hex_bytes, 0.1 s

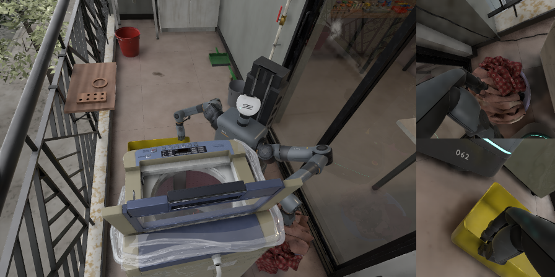R -84 1670 1354, -3 99 13, 20 13 -97, 0, tips 17 39 123, 24 54 124, 6 54 125, -13 53 121. L 463 1193 491, -21 81 54, -63 -54 56, 90, tips 17 8 123, 28 -97 126, 6 -101 125, -17 -101 121. Base. Camera 1770, 7 77 63, 100 -9 0

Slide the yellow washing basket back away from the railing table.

8867BF807800800800FFF8008008008008008008008008008008008008008008008008008000EF800800800800800800800800800800800800800800800
